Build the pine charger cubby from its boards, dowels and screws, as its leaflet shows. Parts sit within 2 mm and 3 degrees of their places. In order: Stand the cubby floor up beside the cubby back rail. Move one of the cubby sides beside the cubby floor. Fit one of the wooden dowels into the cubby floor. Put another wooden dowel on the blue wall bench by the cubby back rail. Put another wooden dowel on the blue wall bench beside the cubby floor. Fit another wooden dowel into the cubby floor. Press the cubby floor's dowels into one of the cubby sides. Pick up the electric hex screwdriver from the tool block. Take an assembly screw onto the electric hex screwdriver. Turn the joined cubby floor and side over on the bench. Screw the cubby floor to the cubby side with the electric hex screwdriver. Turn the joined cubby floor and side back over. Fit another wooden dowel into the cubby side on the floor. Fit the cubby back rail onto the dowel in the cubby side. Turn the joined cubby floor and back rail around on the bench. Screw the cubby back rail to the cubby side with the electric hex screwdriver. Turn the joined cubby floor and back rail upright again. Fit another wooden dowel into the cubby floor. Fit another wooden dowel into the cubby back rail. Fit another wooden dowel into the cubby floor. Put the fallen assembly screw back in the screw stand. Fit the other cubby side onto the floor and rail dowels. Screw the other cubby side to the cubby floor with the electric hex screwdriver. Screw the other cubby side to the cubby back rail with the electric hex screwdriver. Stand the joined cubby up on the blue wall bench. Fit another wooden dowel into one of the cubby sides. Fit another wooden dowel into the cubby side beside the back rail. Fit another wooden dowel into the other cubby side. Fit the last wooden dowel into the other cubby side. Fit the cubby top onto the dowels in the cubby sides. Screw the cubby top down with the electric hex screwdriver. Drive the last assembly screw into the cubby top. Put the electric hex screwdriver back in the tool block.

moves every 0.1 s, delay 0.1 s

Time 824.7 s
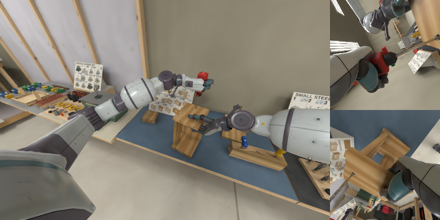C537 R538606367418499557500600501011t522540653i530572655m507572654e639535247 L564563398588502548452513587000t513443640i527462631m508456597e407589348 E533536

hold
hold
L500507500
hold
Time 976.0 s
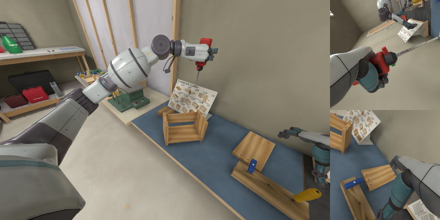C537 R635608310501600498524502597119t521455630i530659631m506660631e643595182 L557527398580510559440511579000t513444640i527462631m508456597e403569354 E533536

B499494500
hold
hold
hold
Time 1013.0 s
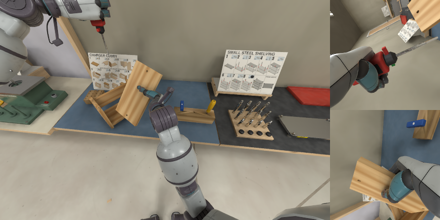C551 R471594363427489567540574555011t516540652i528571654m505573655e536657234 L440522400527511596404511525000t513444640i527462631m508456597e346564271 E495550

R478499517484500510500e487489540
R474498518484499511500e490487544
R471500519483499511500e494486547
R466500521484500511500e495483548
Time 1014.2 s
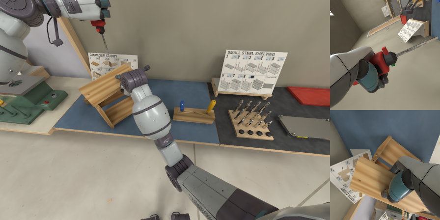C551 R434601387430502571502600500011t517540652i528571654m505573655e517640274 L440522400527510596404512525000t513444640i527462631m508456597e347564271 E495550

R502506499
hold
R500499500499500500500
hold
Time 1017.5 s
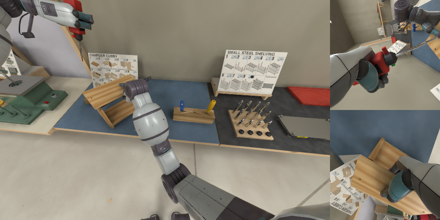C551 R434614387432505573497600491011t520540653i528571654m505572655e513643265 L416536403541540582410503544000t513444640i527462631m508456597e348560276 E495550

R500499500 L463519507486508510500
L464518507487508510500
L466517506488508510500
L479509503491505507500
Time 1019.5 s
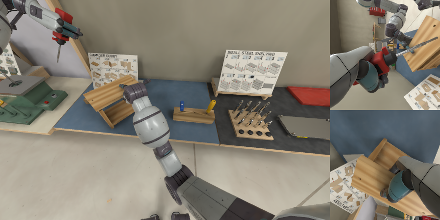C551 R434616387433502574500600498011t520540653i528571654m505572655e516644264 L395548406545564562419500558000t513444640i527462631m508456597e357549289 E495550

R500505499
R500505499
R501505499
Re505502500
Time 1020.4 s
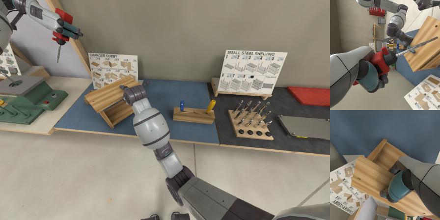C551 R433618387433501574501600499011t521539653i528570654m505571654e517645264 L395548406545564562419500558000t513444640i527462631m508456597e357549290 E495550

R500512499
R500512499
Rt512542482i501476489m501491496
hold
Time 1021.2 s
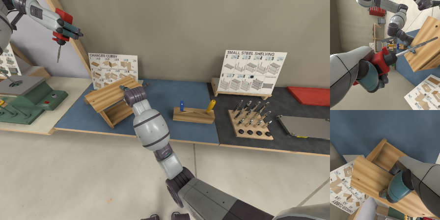C551 R433619387433500574500600500012t523535654i526567653m506568653e517646263 L395548406545564562419500558000t513444640i527462631m508456597e357549290 E495550

R501507501499500499500t500502499i500502500m500502500
R500505501t501504499i500503500m500503500
Rt501505499i500503500
Rt502503499i500506501m500506501
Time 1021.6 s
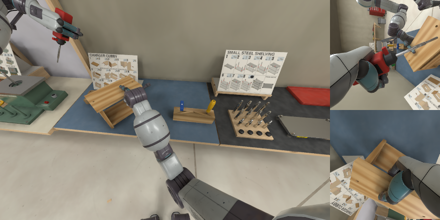C551 R433621386433501574501600500021t522528654i527568653m505570653e518646262 L395547406545564562419500558000t513444640i527462631m508456597e357549289 E495550

Rt501503498i501511501m500511501
Rt501501498i502514501m500514501
Rt500499498i502514501m500514500
Rt500497499i502512501m501511500
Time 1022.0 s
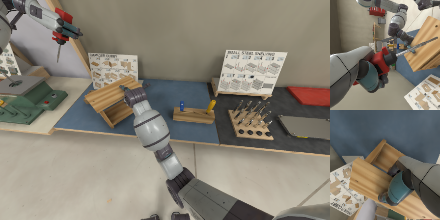C551 R433621386433501574501600499033t522526653i528579654m505580654e518646262 L395547406545564562419500558000t513444640i527462631m508456597e357549289 E495550

hold
hold
Rt500499500
hold
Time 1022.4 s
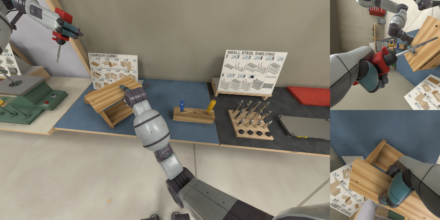C551 R433621386433501574501600499048t522523652i530591655m506591654e518646262 L395547406545564562419500558000t513444640i527462631m508456597e357549289 E495550

Rt500500501
hold
Rt500501501
R506499493
R516496482t500501500e511509487
R524494473e517513480
R527493469501500501500t500501500e519513478
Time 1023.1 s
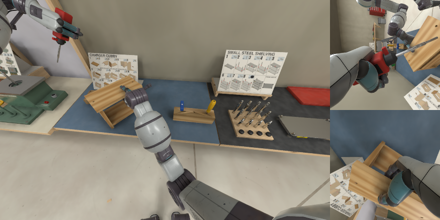C551 R436621383433502574501600499047t522523654i530591655m506591654e520647259 L395548406545564562419500558000t513444640i527462631m508456597e357549289 E495550

R527494469t500501500e520512477
R527495469e520512476
R521496477501500500500e516508482
R511497488
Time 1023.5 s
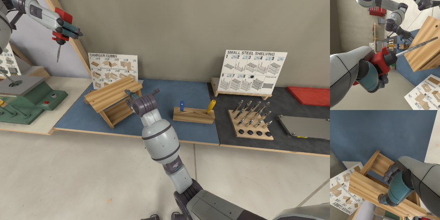C551 R447618371433501575500600499046t522524653i530591655m506591654e527652250 L395547406545564562419500558000t513444640i527462631m508456597e357549289 E495550

hold
hold
hold
hold
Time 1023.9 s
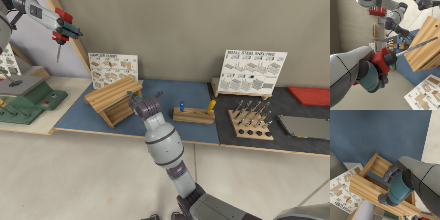C551 R450617367433500574500600500046t522524653i530591655m506591654e529653248 L395548406545564562419500558000t513444640i527462631m508456597e357549289 E495550

R500496497504493499500t500502500i500498500m500499500e522502510
R500492494508486498500t500505500i500495500m500496500e545501522
R502490493510483498500t500505500i500495500e550500525
R501490493510482498500t500505500i500495500m500496500e543497521
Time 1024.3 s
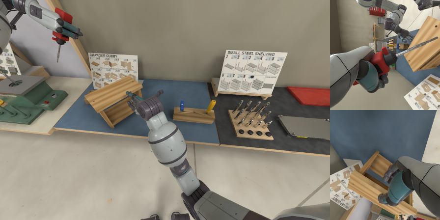C551 R449616366427498568502600505043t522526653i530589655m506590654e538654252 L395548406545564562419500558000t513444640i527462631m508456597e357549289 E495550

R500490493510482498500t500505500i500495500m500496500e537496518
R499489493510482498500t499505500i500495500m500496500e535493519
R500490492510482498500t499505500i500495500m500496500e534493520
R500489493510482498500t500505500i500494500m500496501e532491522
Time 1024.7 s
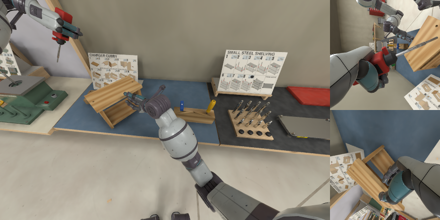C551 R448612363413492549502598519031t522532654i530582655m506585654e553652259 L395547406545564562419500558000t513444640i527462631m508456597e357549289 E495550

R500489494510482498500t500505500i500494500m500496501e530489522
R499489495511482498500t500505500i500494500m500495500e529487523
R499490496511483498500t500505500i500494500m500494500
R499490497511483498500t500505500i500494500m500494500
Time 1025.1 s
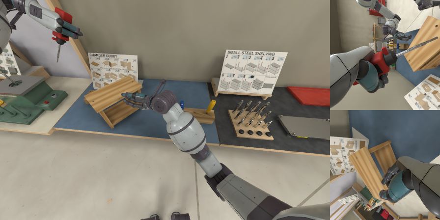C551 R448607359404490525499595532019t521538654i530576655m506580655e565648268 L395547406545564562419500558000t513444640i527462631m508456597e357549289 E495550

R498489499512483498500t500505500i500494500m500495500
R499491500512483498500t500505500i500494500m500494500
R499491501512483499500t500505500i500494500m500494500
R499491503512484499500t500505500m500494500
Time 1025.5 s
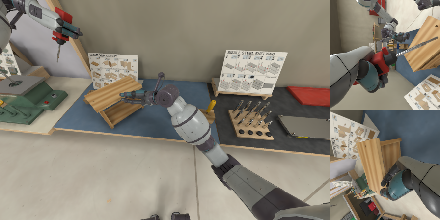C551 R447603358400491501493589546006t522544654i530569655m506573655e573643277 L395547406545564562419500558000t513444640i527462631m508456597e357549289 E495550

R499492505513485499500t500506499m500494499
R498492507514485500500t500504499i500497499m500498499
R498492510514486501500t501516494i499489495m500495497
R498493512514486501500t503528488i499480491m500491496
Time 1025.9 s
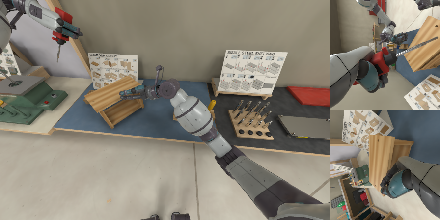C551 R446600359403494478482579558000t522549653i530565655m506566654e577636286 L395547406545564562419500558000t513444640i527462631m508456597e357549289 E495550

R498494514515487501500t503522491i499485493m500494497
R498494516515488502500t503514495i500489495m500498499
R498495517515488503500t502505498i501495498m500502501
R499496518515488503500t501498500i501499500m500504502
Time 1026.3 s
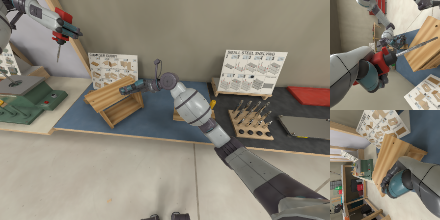C551 R446598364409499459469566569000t520552652i529564654m506562652e576631294 L395547406545564562419500558000t513444640i527462631m508456597e357549289 E495550

R498495519516489503500i500499500
R498495519516489503500m500502501
R498496519516489503500
R498495520515489503500
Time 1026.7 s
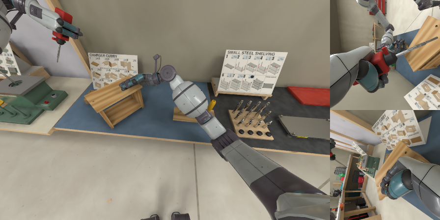C551 R445596371417507445454548575000t520549652i530564655m506566654e571626301 L395547406545564562419500558000t513444640i527462631m508456597e357549289 E495550

R497495519515489503500
R498495519516489503500
R498495518516489503500
R498495519516489503500t501502500
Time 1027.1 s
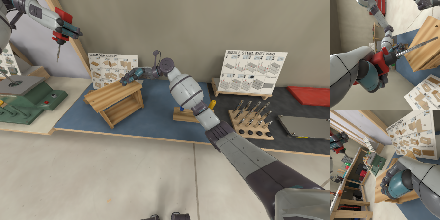C551 R445595379426517435440530575000t520549652i530564655m506566654e564619308 L395547406545564562419500558000t513444640i527462631m508456597e357549289 E495550

R497495519515489503500
R497495518515489502500i500498499
R497494518516489502500
R498494518516488503500
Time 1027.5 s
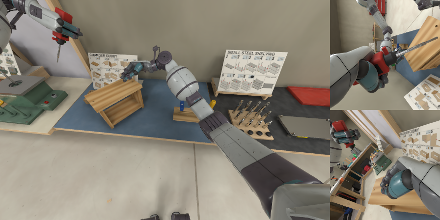C551 R444593386437529428428511568000t520550653i530564655m506566654e556610316 L395547406545564562419500558000t513444640i527462631m508456597e357549289 E495550

R498495517516488502500
R498496517516489501500
R498497515517490500500t501502500
R499499512517491499500
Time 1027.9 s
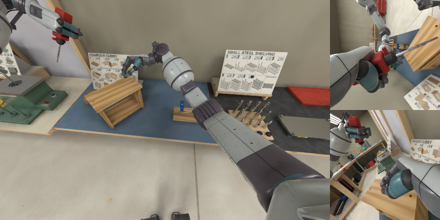C551 R444592393448544427417495556000t520550653i530564655m506566654e547598324 L395547406545564562419500558000t513444640i527462631m508456597e357549289 E495550

R499500510517492497500
R499501508518492495500i499497499
R499502507518493494500
R499503505518493494500
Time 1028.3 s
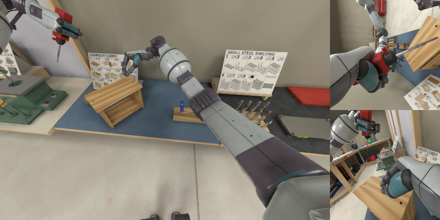C551 R444593398458562434411486543000t520550653i530565655m506566654e542587329 L395547406545564562419500558000t513444640i527462631m508456597e357549289 E495550

R499504504518494494500e502485506
R499504503518494494500
R501505502517495493500
R500506501517495493500
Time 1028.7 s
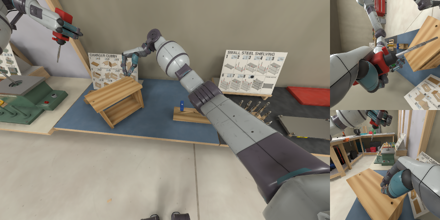C551 R445596401471580448406485530000t520550653i530564655m506566654e542581331 L395548406545564562419500558000t513444640i527462631m508456597e357549289 E495550

R500507501518496492500
R500506501518496492500t501502499i500498499
R501507500517496493500
R500507500517495493500
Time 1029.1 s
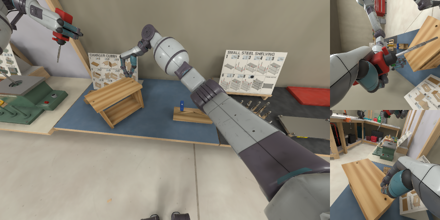C551 R445599402483593468403490521000t520550653i530564655m506566654e545580332 L395548406545564562419500558000t513444640i527462631m508456597e357549289 E495550

R500508500518495493500
R500509500517496493500
R500514500514497494500
R500517500511497495500
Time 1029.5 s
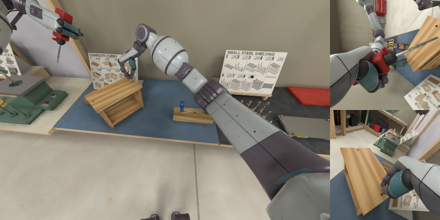C551 R446603404495600491401496512000t520550652i530565654m506566654e548581332 L395548406545564562419500558000t513444640i527462631m508456597e357549289 E495550

R500513500507498497500
hold
R500500499
hold
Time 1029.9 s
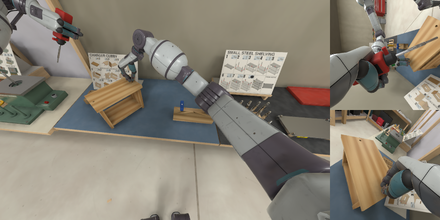C551 R446608404500600502400500509000t520550652i530565654m506566654e550583331 L395548406545564562419500558000t513444640i527462631m508456597e357549289 E495550

R501501500
R502509502
R503517503499501500500
R502520502
R501520502t502508498i500494499m500498499
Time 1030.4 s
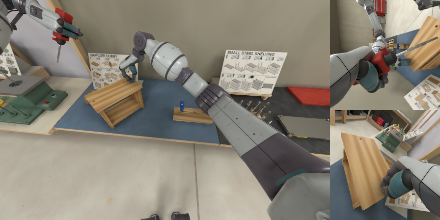C551 R446610405500600501400500510000t520550653i530564654m506566654e550584331 L395548406545564562419500558000t513444640i527462631m508456597e357549290 E495550

R501521502t504523491i499484493m500493496
Rt506536483i499476488m501489494
Rt506537482i499476487m501490495
hold
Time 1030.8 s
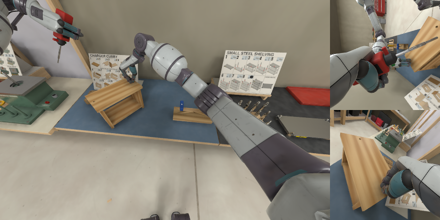C551 R446611406499600501401499510000t519552652i529562654m506562652e549585332 L395548407545564562419500558000t513444640i527462631m508456597e357550290 E495550

R503519502
R503523502
R503527502e505508497
R503527502
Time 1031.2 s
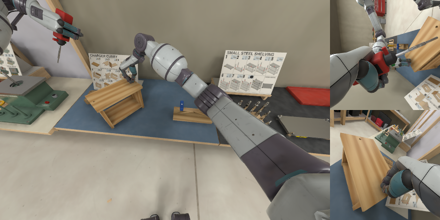C551 R446611405498600501401498510000t519553652i529562654m506562652e549585332 L395547406545564562419500558000t513444640i527462631m508456597e357550290 E495550

R503525502t508535482
R503516502
R503506502
R503495502
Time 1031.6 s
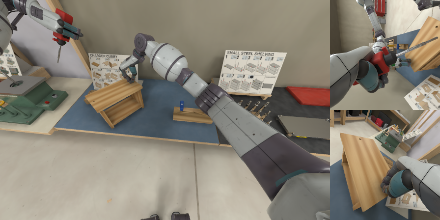C551 R446611405499600501401499510000t519553652i529562654m506562652e550584332 L395548406545564562419500558000t513444640i527462631m508456597e357549290 E495550

R501486499
R489484487
R476491474
R468500467
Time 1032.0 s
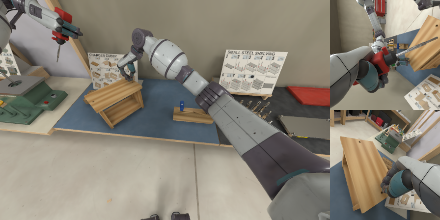C551 R443607401500600501401500510000t519553652i529563654m506562652e550583331 L395547406545564562419500558000t513444640i527462631m508456597e357549289 E495550

R467502467
R467502468
R469502468t507531484i500478489m500493496
R470501468t505525488i500483492m500495497e486504497
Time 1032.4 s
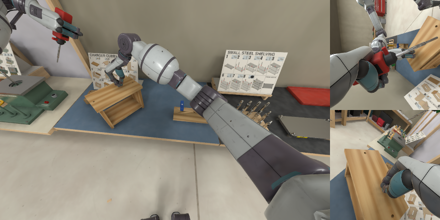C551 R430607389500600501401500510000t519553652i529563654m506562652e545586330 L395547406545564562419500558000t513444640i527462631m508456597e357549289 E495550

R469500467t504518492i501488495m500498499e485503497
R468501467t503510495i500493497m499500500e484504497
R468501467t501501499i496501500m499502501
R468502467t501494501i498504502m499503502
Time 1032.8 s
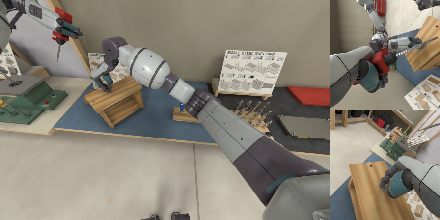C551 R417607375500600501401500510000t519555651i532561654m505564653e538587328 L395547406545564562419500558000t513444640i527462631m508456597e357549289 E495550

R468500468t501495501i500503501m500503502e484496498
R469502467m500502501e489485504
R472502470t501504498i500496498m501499499e493477508
R481509480t503520492i499486494m501493497e499480508
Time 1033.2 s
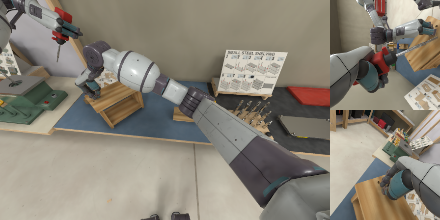C551 R404608362500600501401500510000t519550651i532565655m505567655e532585328 L395547406545564562419500558000t513444640i527462631m508456597e357549289 E495550

R492514492t505533484i498478489m501488494e504486506
R500517499t505530486i498480490e506496503
R502519501t504521490i499487493m501494496
R502524503t506514494i505491496m502497498
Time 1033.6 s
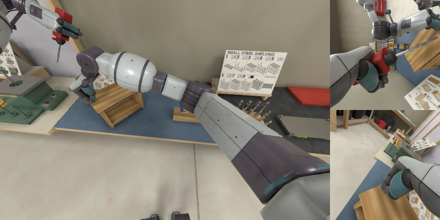C551 R399611359499600502401499510000t514555649i526561653m504564653e531579331 L395547406545564562419500558000t513444640i527462631m508456597e357549290 E495550

R501528503t505506497i504495499m501499499
R502526500t502497500i499505503m500501502
R503523501t502491502i500511505m499504503
R502514503t502492502m499505503
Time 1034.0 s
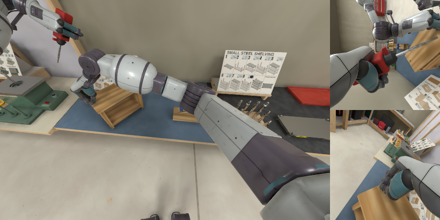C551 R399612359498600502401498510000t517554649i531555651m505564652e531580332 L395547406545564562419500558000t513444640i527462631m508456597e356549291 E495550

R502504503i502511505
R502493503i503511504
R501483502i503511504
R500476501t502505499i500499499m501498500
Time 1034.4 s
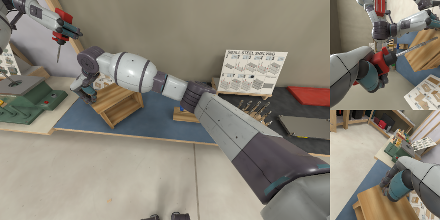C551 R400610358500600501401500510000t518548650i533565656m504568655e532579330 L395548406545564562419500558000t513444640i527462631m508456597e357549289 E495550

R501475499t503517494i499491495m501493497
R501485499t501491502i499505501m501499500
R501494500t500491503m501500501
R500500501t500491503
